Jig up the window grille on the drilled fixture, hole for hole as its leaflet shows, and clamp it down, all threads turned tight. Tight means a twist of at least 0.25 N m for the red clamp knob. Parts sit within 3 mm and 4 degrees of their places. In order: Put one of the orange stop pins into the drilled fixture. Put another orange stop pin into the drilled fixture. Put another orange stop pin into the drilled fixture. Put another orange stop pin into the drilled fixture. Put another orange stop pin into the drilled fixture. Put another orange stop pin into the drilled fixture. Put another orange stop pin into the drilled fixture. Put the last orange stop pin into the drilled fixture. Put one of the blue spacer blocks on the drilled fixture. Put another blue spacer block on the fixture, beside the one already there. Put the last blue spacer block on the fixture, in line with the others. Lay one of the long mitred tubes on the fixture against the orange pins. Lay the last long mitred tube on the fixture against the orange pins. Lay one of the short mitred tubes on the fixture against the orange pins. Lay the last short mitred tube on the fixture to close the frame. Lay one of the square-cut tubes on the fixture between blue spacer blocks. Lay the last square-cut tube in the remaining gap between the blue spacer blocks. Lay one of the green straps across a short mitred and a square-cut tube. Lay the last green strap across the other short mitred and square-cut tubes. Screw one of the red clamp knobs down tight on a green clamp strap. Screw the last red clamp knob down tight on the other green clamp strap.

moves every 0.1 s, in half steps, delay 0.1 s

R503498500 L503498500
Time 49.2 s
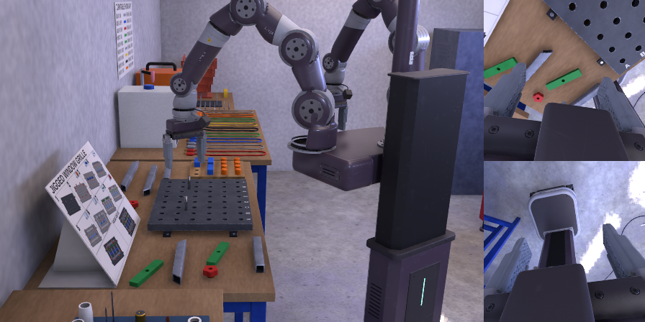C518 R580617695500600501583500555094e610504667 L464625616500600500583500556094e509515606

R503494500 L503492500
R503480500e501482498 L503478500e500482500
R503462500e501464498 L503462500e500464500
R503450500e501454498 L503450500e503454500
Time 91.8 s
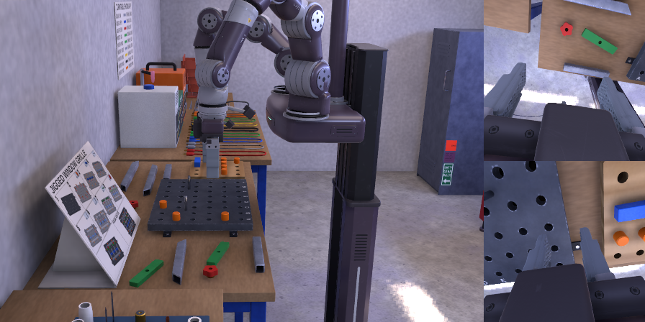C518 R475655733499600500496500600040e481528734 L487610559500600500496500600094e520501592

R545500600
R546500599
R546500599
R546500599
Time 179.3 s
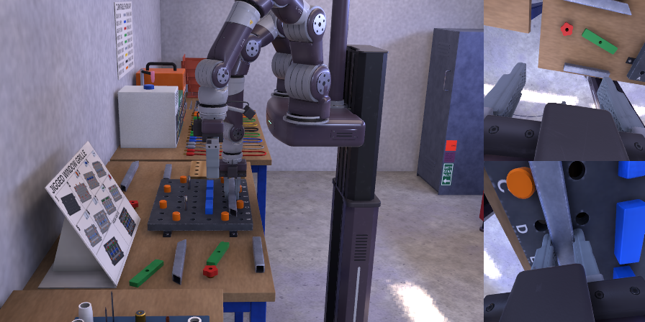C518 R498673677500600500400500496025e506547684 L487610558500600500496500600094e521503594

R500500503500500500510
hold
hold
hold
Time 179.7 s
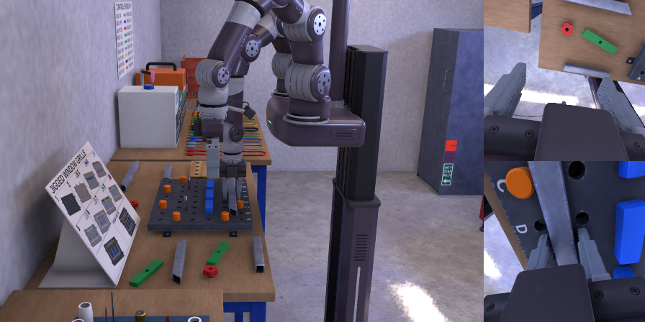C518 R498673677500600500400500496035e505547684 L487610559500600500496500600094e521503594

R502496501
R502482501e516486509
R499464504
R489444522
R475434541500500500508
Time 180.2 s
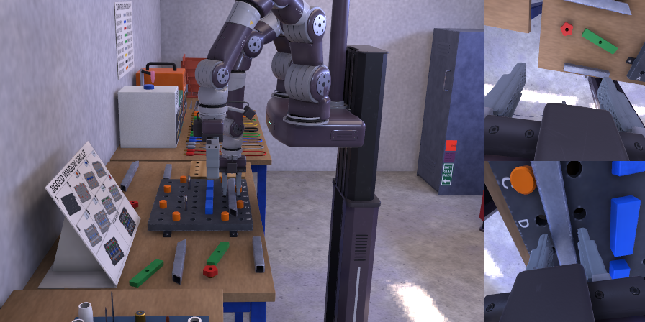C518 R497668677500600500400500496035e508544686 L487610558500600500496500600094e521504594

R455452564
R442476582
R434492593
R434498593
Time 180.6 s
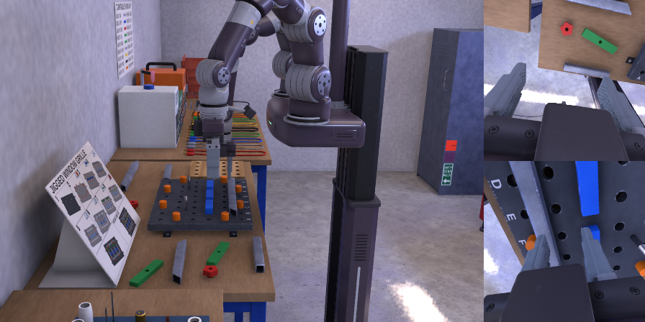C518 R487660691500600499400500496043e504535698 L487610559500600500496500600094e521504594

R436500594
R434500596
R436500594
R434498596
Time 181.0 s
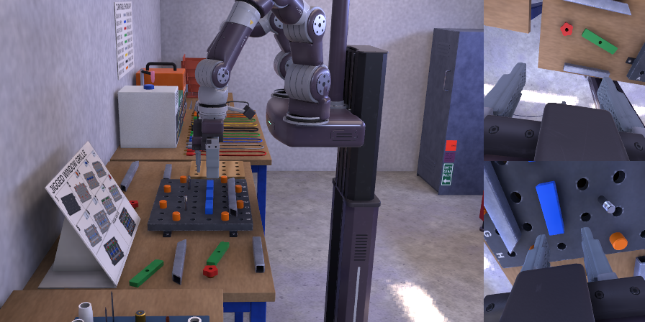C518 R472660710500600499400500496043e497537712 L487610559500600500496500600094e521504594

R436498594
R433500595
R434500593
R436500594
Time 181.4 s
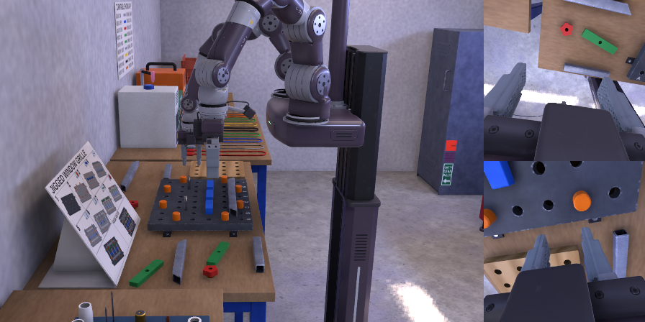C518 R457659729500600499400500496043e491541725 L487610559500600500496500600094e521504594

R436500594
R434500593
R434504593
R436510590
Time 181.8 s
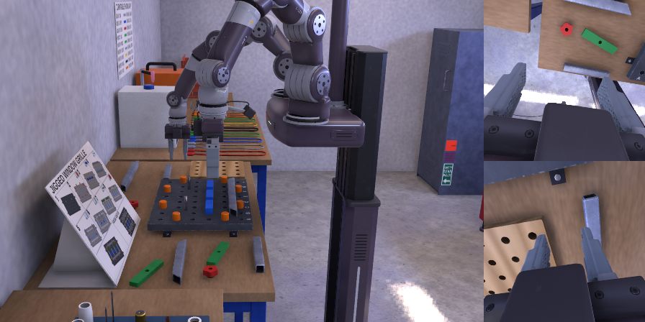C518 R442659748500600500400500496043e486548736 L487610559500600500496500600094e521503594

R446522577
R458534561
R475536537
R491528516
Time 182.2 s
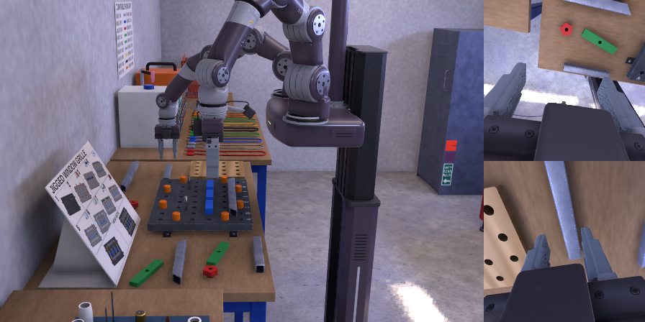C518 R431665763501600500400501496043e481561744 L487610559500600500496500600094e521503594

R499514504
hold
R503500500500502503500
hold
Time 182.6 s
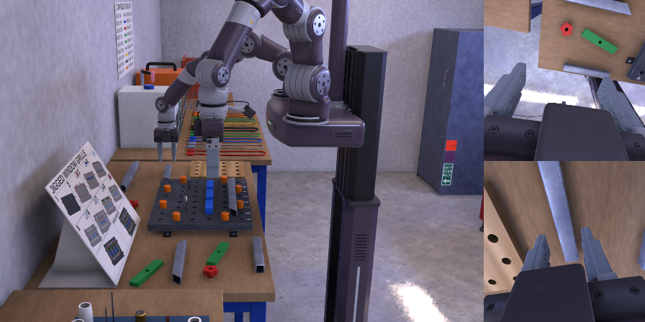C518 R430668764500600500400500497043e480565745 L487610559500600500496500600094e522503594

hold
hold
hold
B503498500
B513493500
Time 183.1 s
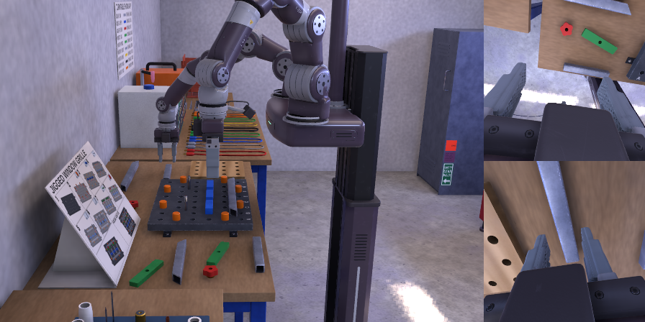C518 R430668764499600500400499497043e480565745 L487610559500600500496500600094e521503594

B526486500
B538479499
B546474499
B550472500
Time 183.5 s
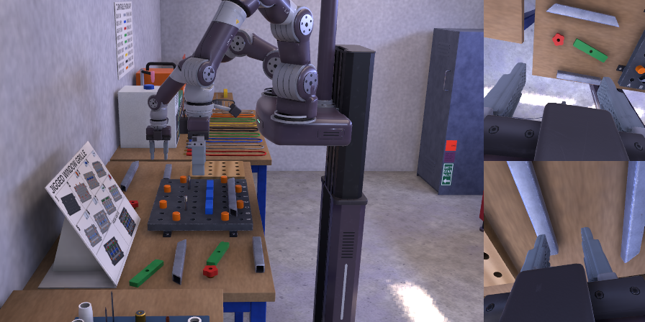C518 R419667770499600501400499497043e470566750 L475610565500600500496500600094e511503599

B550472500
B544476499
B534481499
B522488500
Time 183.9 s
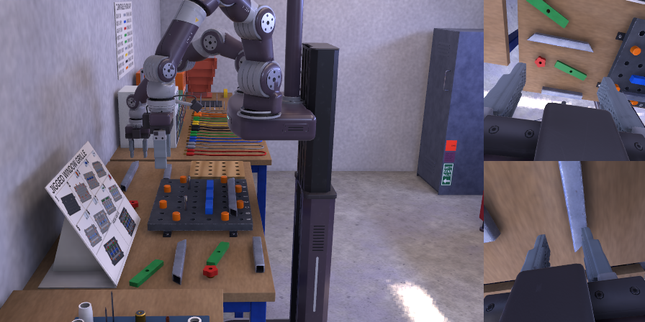C518 R395668783500600500400500497043e446565763 L451610577501600500496500600094e487503612

hold
hold
hold
hold
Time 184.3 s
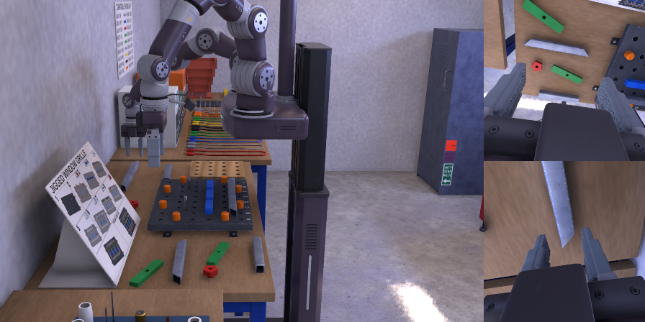C518 R395667783499600500400499497043e444565764 L451610577500600500496500600094e485503613

hold
hold
hold
hold
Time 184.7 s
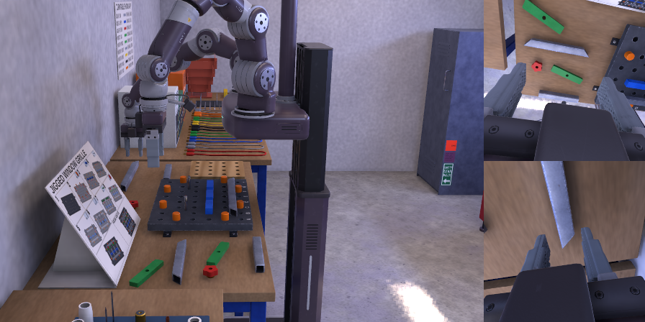C518 R394668783499600500400499497043e444566764 L450610578501600500496500600094e484504613

R505496496 Le492492494
R502498487
R500500470 L500500500
R502502444
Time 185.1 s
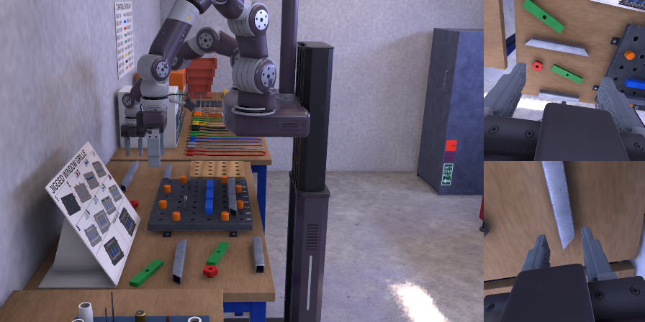C518 R394668781499600500400499497043e444565764 L451610578500600500496500600094e484502612

R501496421
R505500409
R504504406
R505516416
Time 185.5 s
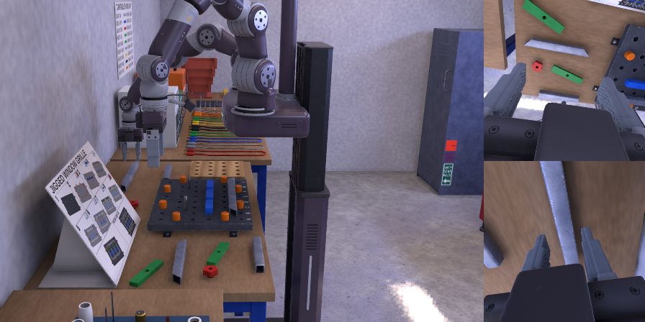C518 R395668764499600501400499497043e442561755 L450610578500600500496500600094e484502612

R502528437
R503534462
R502532484
R502530497
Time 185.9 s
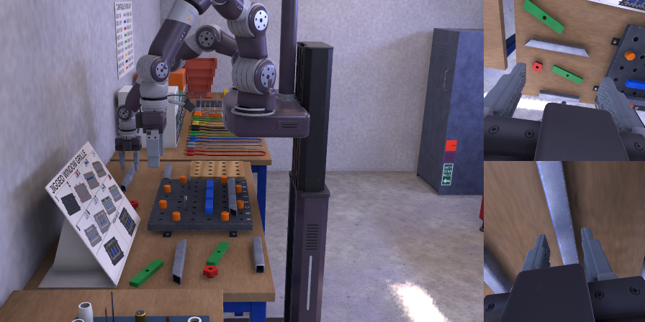C518 R395674752499600501400499497043e441564747 L450610577500600500496500600094e484502612

R503526500
R502522501
R503518500
R502508501
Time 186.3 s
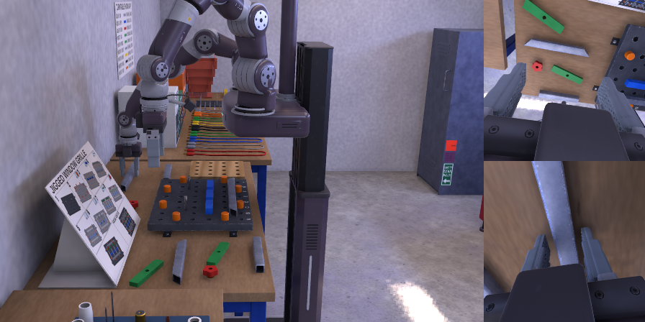C518 R395680752499600500400499497043e440570747 L450610578500600500496500600094e484502612

hold
R502498501
hold
R502498501500500500460
R502498501500500500460
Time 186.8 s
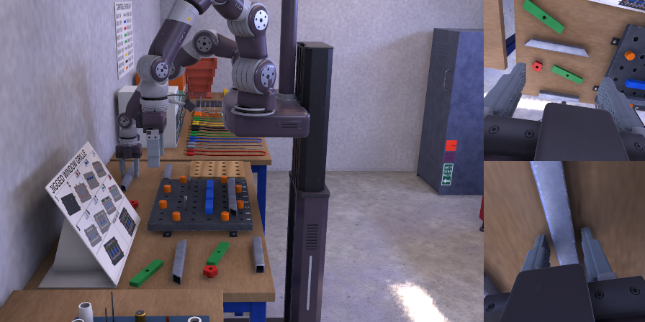C518 R395681752499600500400499497043e440571747 L450610578500600500496500600094e484502612

R502500501500500500468
hold
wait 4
R503482500
R505460496500504500500
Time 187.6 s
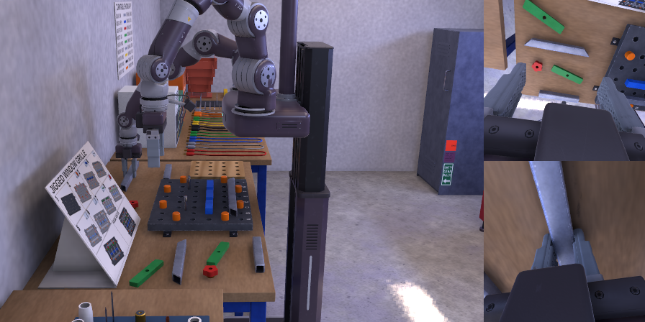C518 R395681752499600500400499497025e440571747 L450610578500600500496500600094e484502612

R508428486502518501500
R520406470500534500500
R530408453500552500500
R540428440498566499500
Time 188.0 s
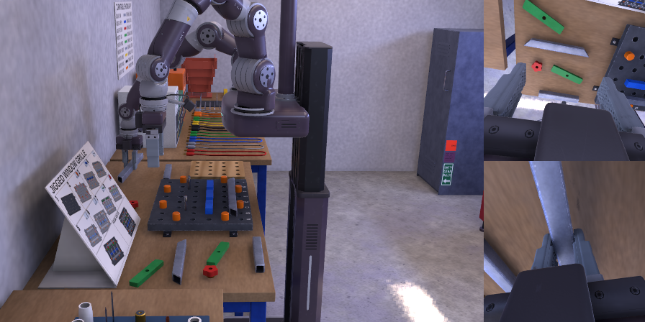C518 R397669749499600501401499511025e442558745 L450610578500600500496500600094e484502612

R545452436498572499500
R542466436498572499500e524462461
R542478436500572500500e526476462
R544484438500572500500
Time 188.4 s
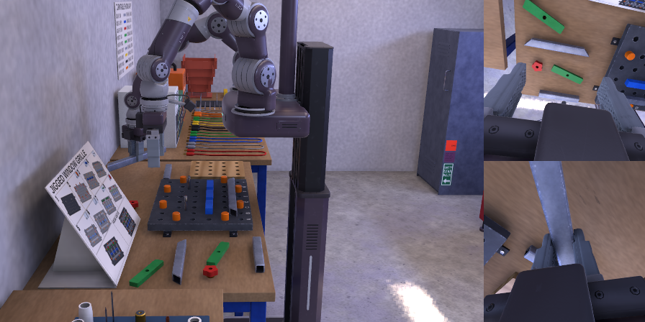C518 R406658736499600501420499559025e448544737 L450610578500600500496500600094e484502612

R545488436498572499500
R545492436498570499500
R543494435500572500500
R542494436500572500500
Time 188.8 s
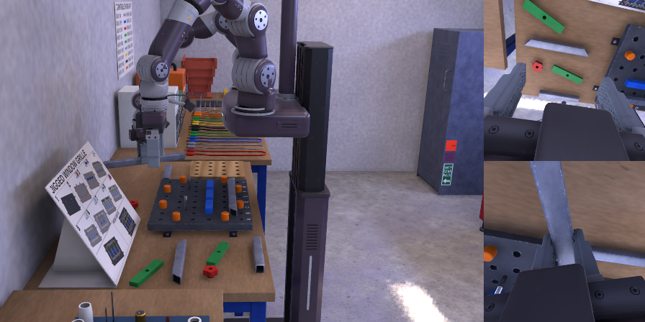C518 R416657722499600501463499593025e452540728 L450610578500600500496500600094e484502612

R543494435497574500500
R545494436497572500500
R546496434498572499500
R543496435498570499500
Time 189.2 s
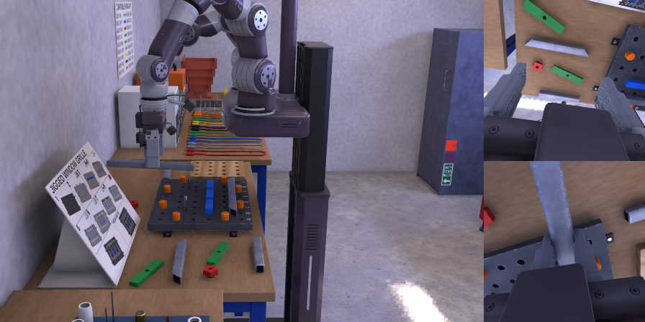C518 R426657707499600501524499597025e458538717 L450610577500600500496500600094e484502612

R542494436499572502500
R542494436499572502500
R545496436497572500500
R545496436497572500500
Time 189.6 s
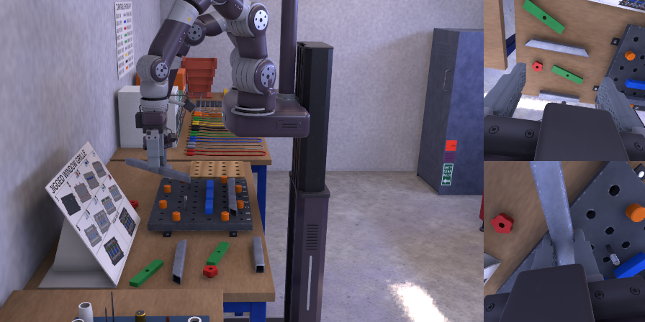C518 R434657695499600501567500575025e462537710 L450610577500600500496500600094e484502612

R545498436497572500500
R542502436497570500500
R537514443497564500500e523522465 Le497500498
R530526455498550499500
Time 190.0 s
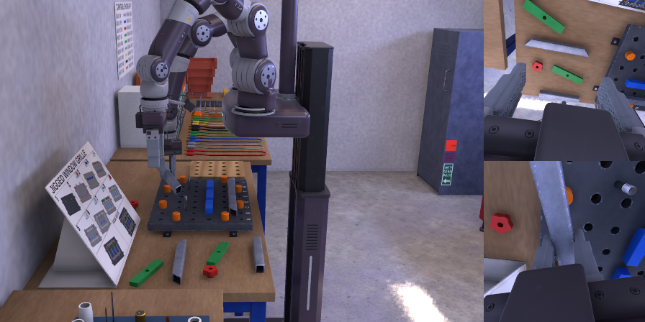C518 R444658681499600500596501529025e467538701 L450610577500600500496500600094e484502612

R519528474500530500500
R508522489499512502500
R502510497
R502500501
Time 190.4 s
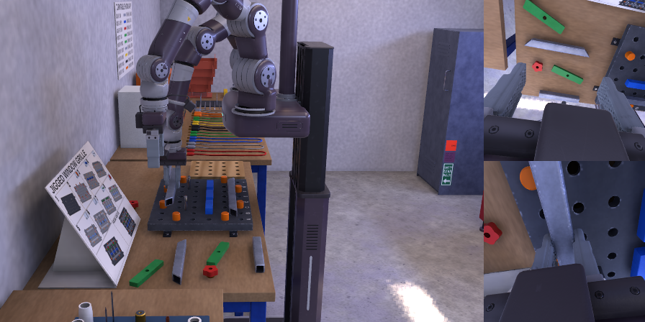C518 R448664675499600500600501504025e469544696 L450610577500600500496500600094e483502612

hold
hold
hold
hold
hold
